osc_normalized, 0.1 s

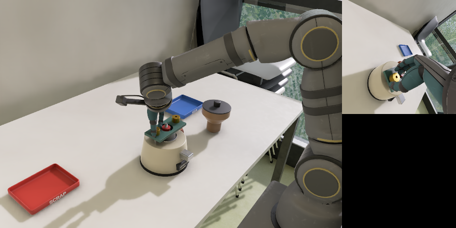R 471 37 875, 0 0 -100, 47 -88 0, 30, tips 13 18 104, 20 61 106, 5 61 105. Base. Camera 27 594 1334, 50 -71 -50, -79 -61 6

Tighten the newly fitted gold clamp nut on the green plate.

[0.001, 0.002, 0.002, -0.004, 0.000, 0.324, 0.23, 0.000, 0.000, 0.000, 0.000, 0.000, 0.000, 0.000, 0.000, 0.000, 0.000, 0.000, 0.000]
